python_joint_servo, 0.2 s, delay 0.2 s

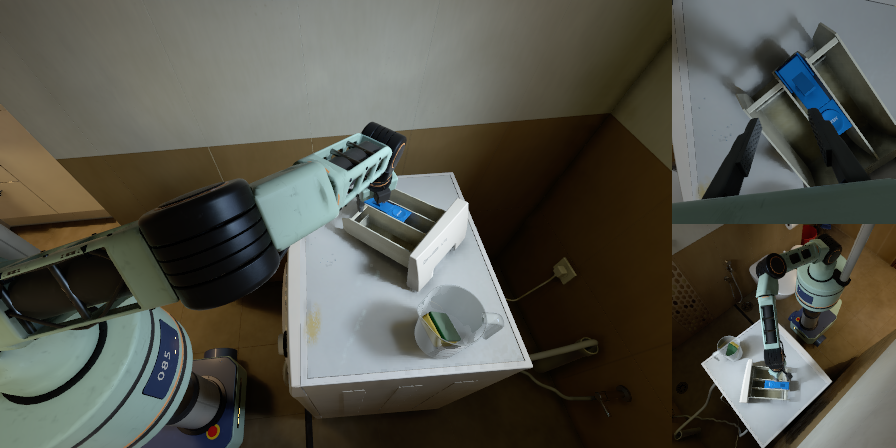R joints 7 68 57 75 129 -56 -55, 656 300 118, 4 20 -98, 96 28 9, 54. Torso joints 222. Camera 524 -199 733, 4 59 -81, 99 -10 -2
arm.servo_j([0.125, 1.184, 0.992, 1.310, 2.248, -0.980, -0.965])
arm.gripper.move(0.054)
torso.move(0.222)

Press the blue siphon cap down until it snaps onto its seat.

arm.servo_j([0.261, 1.071, 0.947, 1.581, 2.261, -0.697, -0.589])
arm.gripper.move(0.067)
